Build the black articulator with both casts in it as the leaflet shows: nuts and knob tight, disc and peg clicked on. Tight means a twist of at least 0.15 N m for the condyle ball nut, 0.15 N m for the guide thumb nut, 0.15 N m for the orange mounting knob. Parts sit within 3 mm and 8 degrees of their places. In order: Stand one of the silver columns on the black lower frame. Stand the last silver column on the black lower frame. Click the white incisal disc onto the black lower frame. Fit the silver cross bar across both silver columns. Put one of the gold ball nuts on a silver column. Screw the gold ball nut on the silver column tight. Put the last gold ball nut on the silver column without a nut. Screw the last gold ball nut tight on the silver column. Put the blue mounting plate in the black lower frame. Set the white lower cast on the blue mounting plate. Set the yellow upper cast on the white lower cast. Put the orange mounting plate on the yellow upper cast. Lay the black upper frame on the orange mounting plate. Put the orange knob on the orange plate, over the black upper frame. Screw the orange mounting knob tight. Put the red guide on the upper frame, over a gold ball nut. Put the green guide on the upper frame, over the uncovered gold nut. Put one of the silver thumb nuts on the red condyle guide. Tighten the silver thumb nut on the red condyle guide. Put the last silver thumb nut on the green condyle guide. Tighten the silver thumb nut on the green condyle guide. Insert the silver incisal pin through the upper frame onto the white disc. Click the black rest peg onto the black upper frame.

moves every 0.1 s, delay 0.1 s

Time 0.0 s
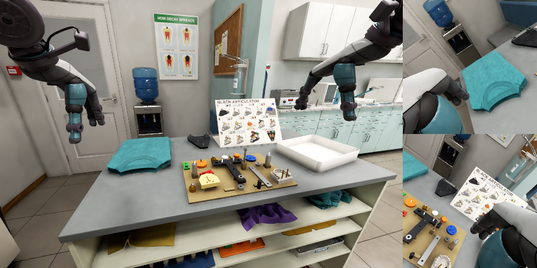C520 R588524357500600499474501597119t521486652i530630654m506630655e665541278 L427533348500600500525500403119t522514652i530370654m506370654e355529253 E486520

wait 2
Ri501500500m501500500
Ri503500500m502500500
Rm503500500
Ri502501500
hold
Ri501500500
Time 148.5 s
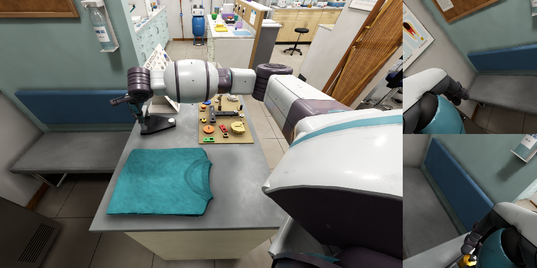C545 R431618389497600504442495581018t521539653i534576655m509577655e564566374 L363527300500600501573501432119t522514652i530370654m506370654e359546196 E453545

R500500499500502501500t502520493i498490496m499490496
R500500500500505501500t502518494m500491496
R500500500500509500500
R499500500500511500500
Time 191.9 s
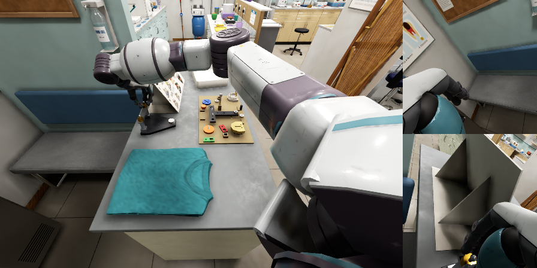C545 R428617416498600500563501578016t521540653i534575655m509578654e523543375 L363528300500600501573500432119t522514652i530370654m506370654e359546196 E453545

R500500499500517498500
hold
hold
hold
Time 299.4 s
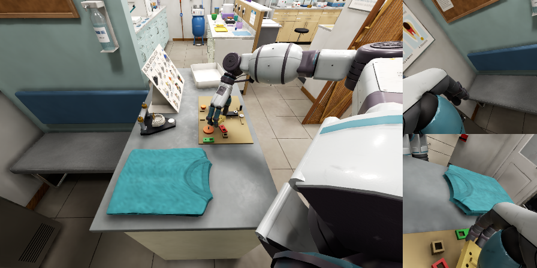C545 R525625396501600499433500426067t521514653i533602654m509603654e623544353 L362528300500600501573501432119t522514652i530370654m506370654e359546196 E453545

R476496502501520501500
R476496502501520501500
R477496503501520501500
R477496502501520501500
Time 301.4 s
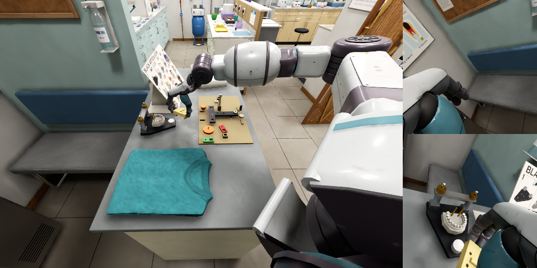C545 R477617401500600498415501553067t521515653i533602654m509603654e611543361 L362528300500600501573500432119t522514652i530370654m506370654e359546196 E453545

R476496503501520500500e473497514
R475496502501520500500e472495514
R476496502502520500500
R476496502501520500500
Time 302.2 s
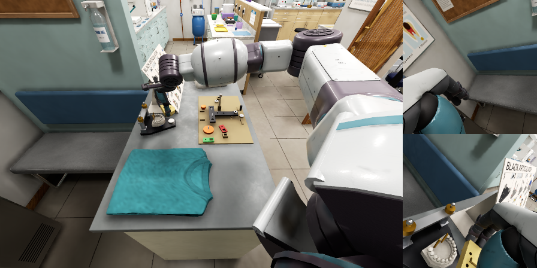C545 R458614403500600499456501590067t521515653i533602654m509603654e586542372 L362528300500600501573501432119t522514652i530370654m506370654e359546196 E453545

R475499502501519500500e457497510
R476501502500519499500
R477503502500518499500
R482509501500513499500
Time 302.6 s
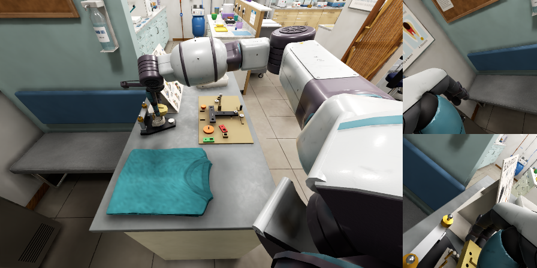C545 R448614404500600498482502598067t521515653i533602654m509603654e570541376 L362528300500600501573501432119t522514652i530370654m506370654e359546196 E453545

R488512501
R495509501
hold
hold
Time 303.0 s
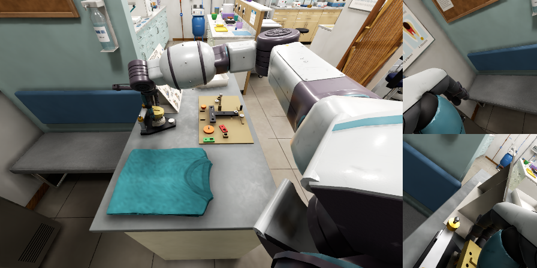C546 R444618404500600498491502600067t521515653i533602654m509603654e561543377 L362528300500600501573500432119t522514652i530370654m506370654e359546196 E453545

hold
hold
R498500500502500495500
R497501500503500490500
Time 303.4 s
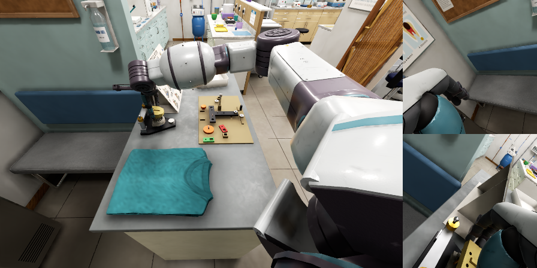C545 R444618404501600499490501600067t521515653i533602654m509603654e561543377 L362528300500600501573501432119t522514652i530370654m506370654e359546196 E453545

R494501499503500487500
R495501499502500487500e471493501
R496500499502499491500e480493500
hold
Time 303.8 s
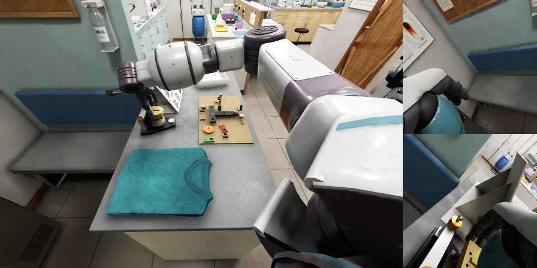C545 R443618404517598503490499600067t521515653i533602654m509603654e552541378 L363528300500600501573500432119t522514652i530370654m506370654e359546196 E453545

hold
hold
hold
hold
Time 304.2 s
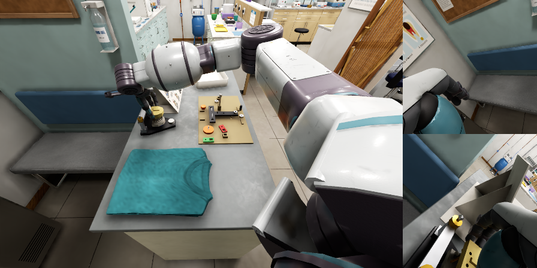C545 R443619404519598504489498599067t521515653i533602654m509603654e549541378 L362528300500600501573501432119t522514652i530370654m506370654e359546196 E453545

R499500500
R499501499
R500502499
R500503500
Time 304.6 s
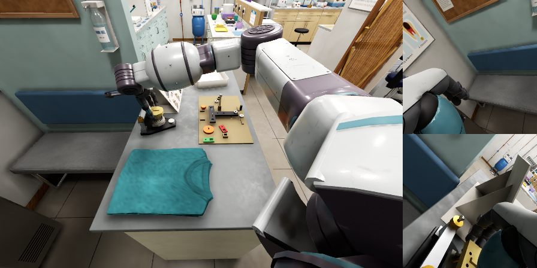C545 R442619404519598504489498599067t521515653i533602654m509603654e549541378 L362528300500600501573500432119t522514652i530370654m506370654e359546196 E453545

hold
R500503500
R500505500
R500507500
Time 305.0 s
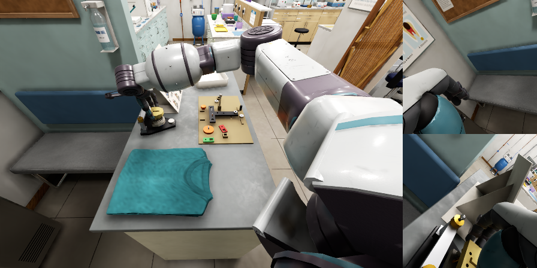C545 R442620404519598504489498599067t521515653i533602654m509603654e549541378 L362528300500600501573501432119t522514652i530370654m506370654e359546196 E453545

R500506500
R500504500
R500503500
hold
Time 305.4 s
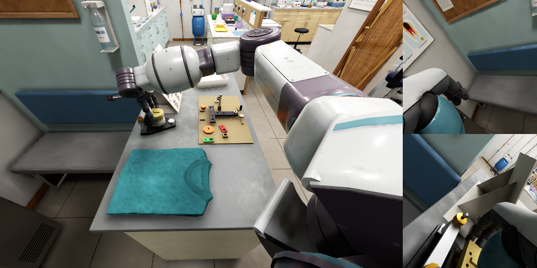C545 R442622405519598503490498599067t521514653i533602654m509603654e549543378 L362528300500600501573501432119t522514652i530370654m506370654e359546196 E453545

R500500500
hold
hold
hold
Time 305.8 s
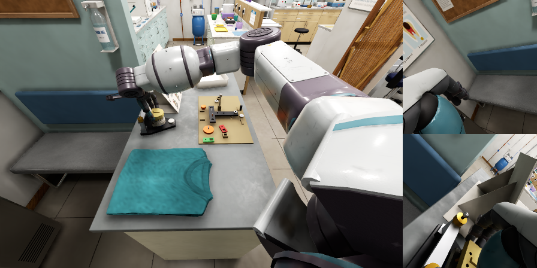C545 R442622405519598503489499599067t521515653i533602654m509603654e549543378 L362528300500600501573500432119t522514652i530370654m506370654e359546196 E453545

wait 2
Rt502520498i500490500m499490499
Rt501509500i500495500m500495500
Rt500499500i499500500m501500500
Ri500501500m500501500
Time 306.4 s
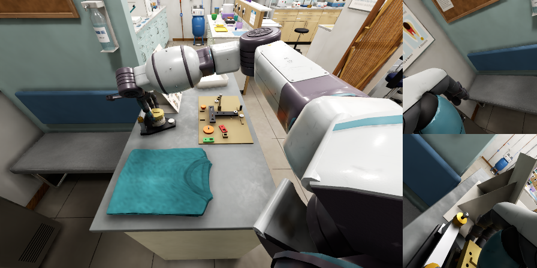C545 R442622405519598503489499599069t521514653i533602655m509603655e549543378 L362528300500600501573501432119t522514652i530370654m506370654e359546196 E453545

hold
Rt500499500i500501500m500501500
Ri500502500m500502500
Rt500494500i500506500m500506500
Rt500493500i500506500m500506500
Rt500495500m500504500
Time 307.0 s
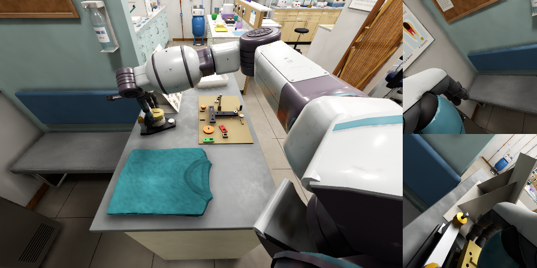C545 R442622405519598504489498599079t521509653i533607655m509608655e549543378 L362528300500600501573501432119t522514652i530370654m506370654e359546196 E453545

Rm500501500
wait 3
R500499500
hold
Rt500501500m500499500
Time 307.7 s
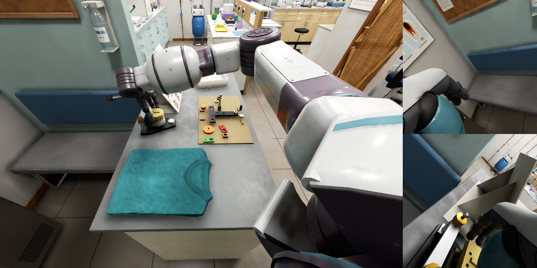C545 R442622405519598504489498599084t521505653i533610655m509611655e549543378 L362528300500600501573501432119t522514652i530370654m506370654e359546196 E453545

R501489500t500505500i500496500m500496500
R501474500t500506500m500495500
R508470498499496500500i500496500m500495500
R519479496499489501500t500505500i500496500m500495500
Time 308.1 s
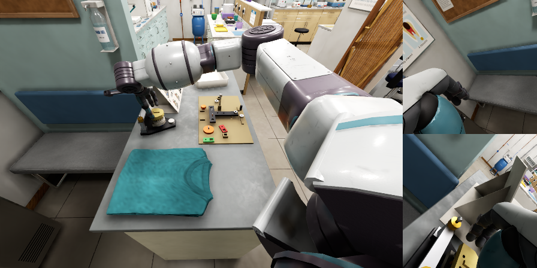C546 R443616404519598504489498599076t521510653i533606655m509606655e550541378 L362528300500600501573500432119t522514652i530370654m506370654e359546196 E453545

R528490495499484501500t500504500i500496500m500495500e548494497
R530496496499481502500t500501500i500499500m500499500e552497495
R529500496499480502500t500507500i500497500m500496499e554500492
R529503495499480502500t500501500i500498500m500499500e554503490
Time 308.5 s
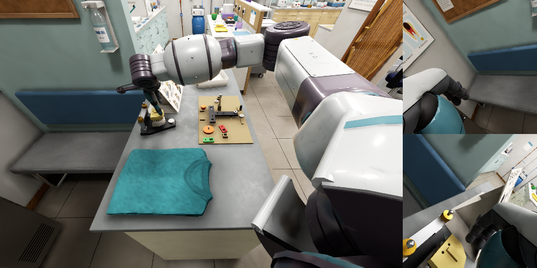C545 R453612403516599507467499594069t521514653i533603655m509602655e565538377 L362528300500600501573501432119t522514652i530370654m506370654e359546196 E453545

R528502495498480502500t500504500i500497500m500497500
R528505495498480502500t500498500i501500500m500501500
R528503496498480502500
R529504496498480502500
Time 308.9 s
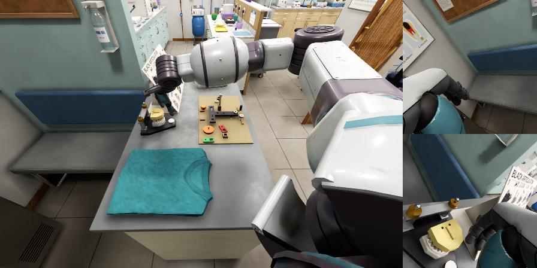C545 R464613401511599509442499581064t521516653i534601655m509600654e586540372 L362528300500600501573501432119t522514652i530370654m506370654e359547196 E453545

R529505495497480502500
R528504496497480502500
R528504496497480502500
R528504496497481502500
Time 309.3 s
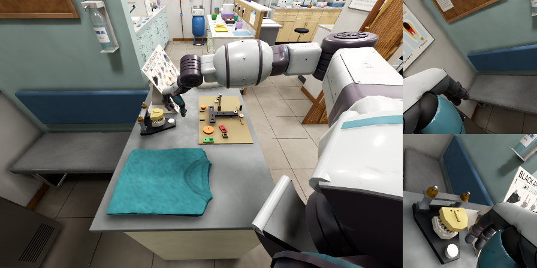C545 R475614399507599509421500562066t521515653i534601655m509601654e604542365 L362528300500600501573501432119t522514652i530370654m506370654e359546196 E453545

R528505496497481501500
R528504496497480501500
R528505497497480501500
R528505497497480501500
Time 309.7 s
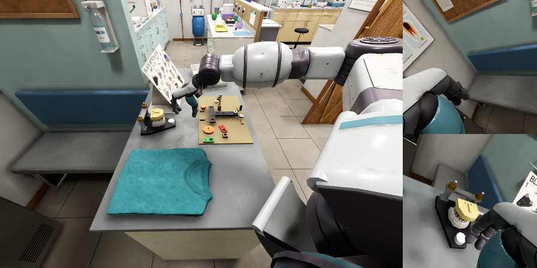C545 R486616397503600508407500538066t521515653i534601655m509601654e617543357 L362528300500600501573501432119t522514652i530370654m506370654e359546196 E453545

R527505496497480500500
R527505496497480500500
R527506496496480500500
R527507497496480500500
